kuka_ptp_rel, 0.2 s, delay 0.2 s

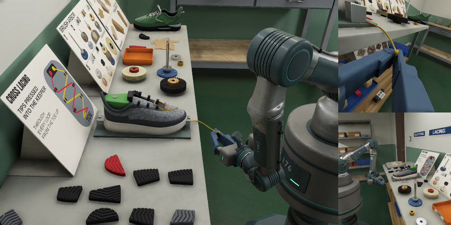R joints -15 60 135 -86 84 18, 375 -164 821, 16 -98 -8, -99 -15 -5, 2. Torso joints 118. Base. Camera 849 650 1502, -29 -79 -54, -94 34 2

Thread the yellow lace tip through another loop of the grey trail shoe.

PTP_REL {A1 2.54, A2 7.84, A3 -8.67, A4 -1.48, A5 5.72, A6 -1.29}
GRIP(0.0)
